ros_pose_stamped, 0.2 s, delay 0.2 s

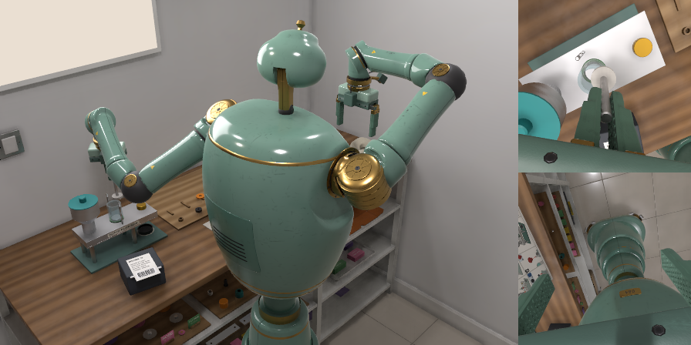R 347 26 477, 0 0 -100, 0 -100 0, 110. L -164 621 275, 8 8 -99, 76 -65 1, 9. Base. Camera -807 -841 1113, 58 66 -48, 74 -67 -3
right_pose: {position: {x: 0.3466, y: 0.0259, z: 0.4769}, orientation: {x: -1.000, y: 0.000, z: 0.001, w: 0.000}}
right_gripper: {position: 0.1100}
left_pose: {position: {x: -0.1638, y: 0.6212, z: 0.2754}, orientation: {x: -0.907, y: -0.418, z: -0.051, w: 0.020}}
left_gripper: {position: 0.0089}
base: {forward: 0.0000, left: 0.0000, turn_left: 0.000}

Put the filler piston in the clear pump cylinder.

right_pose: {position: {x: 0.3470, y: 0.0260, z: 0.4765}, orientation: {x: -1.000, y: 0.000, z: 0.001, w: 0.000}}
left_pose: {position: {x: -0.1816, y: 0.6210, z: 0.2677}, orientation: {x: -0.905, y: -0.422, z: -0.047, w: 0.021}}
left_gripper: {position: 0.0060}
base: {forward: -0.0001, left: 0.0000, turn_left: 0.000}
